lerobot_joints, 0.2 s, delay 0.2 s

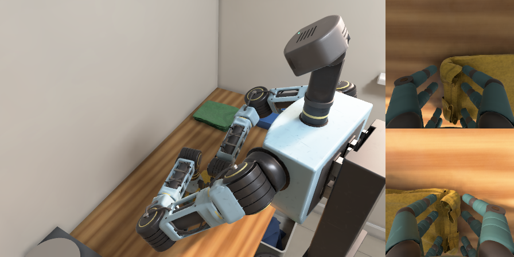R joints 71 -4 -111 95 68 -73 4, 270 97 36, 0 1 -100, -21 98 1, 45, tips 18 -31 131, 19 31 131, -19 31 131, -19 -31 131. L joints 43 39 -73 108 52 -88 167, 381 125 36, -1 2 -100, 21 -98 -2, 45, tips 19 30 131, 19 -31 131, -19 -31 131, -19 31 131. Torso joints 745. Base. Camera -160 620 987, 56 -53 -63, -71 -70 -4
{"right_j1.pos": 70.7, "right_j2.pos": -3.9, "right_j3.pos": -110.9, "right_j4.pos": 95.3, "right_j5.pos": 67.9, "right_j6.pos": -72.9, "right_j7.pos": 3.8, "right_grip.pos": 41, "right_thumb_x.pos": 18.4, "right_thumb_y.pos": -30.9, "right_thumb_z.pos": 131.3, "right_index_x.pos": 18.6, "right_index_y.pos": 30.7, "right_index_z.pos": 130.9, "right_middle_x.pos": -18.6, "right_middle_y.pos": 31.0, "right_middle_z.pos": 131.1, "right_ring_x.pos": -18.6, "right_ring_y.pos": -30.8, "right_ring_z.pos": 131.2, "left_j1.pos": 43.1, "left_j2.pos": 38.7, "left_j3.pos": -73.5, "left_j4.pos": 108.4, "left_j5.pos": 51.8, "left_j6.pos": -88.1, "left_j7.pos": 167.2, "left_grip.pos": 40, "left_thumb_x.pos": 18.8, "left_thumb_y.pos": 30.1, "left_thumb_z.pos": 131.0, "left_index_x.pos": 18.6, "left_index_y.pos": -30.7, "left_index_z.pos": 131.1, "left_middle_x.pos": -18.6, "left_middle_y.pos": -30.8, "left_middle_z.pos": 131.2, "left_ring_x.pos": -18.6, "left_ring_y.pos": 30.5, "left_ring_z.pos": 131.0, "t1.pos": 744.7, "forward.pos": 0.0, "left.pos": 0.0, "turn_left.pos": 0.0}

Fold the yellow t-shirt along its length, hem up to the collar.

{"right_j1.pos": 70.3, "right_j2.pos": -4.6, "right_j3.pos": -111.4, "right_j4.pos": 94.4, "right_j5.pos": 67.5, "right_j6.pos": -72.9, "right_j7.pos": 3.9, "right_grip.pos": 41, "right_thumb_x.pos": 18.4, "right_thumb_y.pos": -31.1, "right_thumb_z.pos": 131.1, "right_index_x.pos": 18.6, "right_index_y.pos": 31.1, "right_index_z.pos": 131.0, "right_middle_x.pos": -18.6, "right_middle_y.pos": 30.8, "right_middle_z.pos": 131.1, "right_ring_x.pos": -18.6, "right_ring_y.pos": -31.4, "right_ring_z.pos": 131.0, "left_j1.pos": 42.6, "left_j2.pos": 38.9, "left_j3.pos": -73.6, "left_j4.pos": 108.2, "left_j5.pos": 51.2, "left_j6.pos": -87.1, "left_j7.pos": 167.0, "left_grip.pos": 40, "left_thumb_x.pos": 18.8, "left_thumb_y.pos": 29.9, "left_thumb_z.pos": 131.0, "left_index_x.pos": 18.6, "left_index_y.pos": -30.4, "left_index_z.pos": 131.1, "left_middle_x.pos": -18.6, "left_middle_y.pos": -31.4, "left_middle_z.pos": 131.3, "left_ring_x.pos": -18.6, "left_ring_y.pos": 31.1, "left_ring_z.pos": 131.1, "t1.pos": 744.7, "forward.pos": 0.0, "left.pos": 0.0, "turn_left.pos": 0.0}
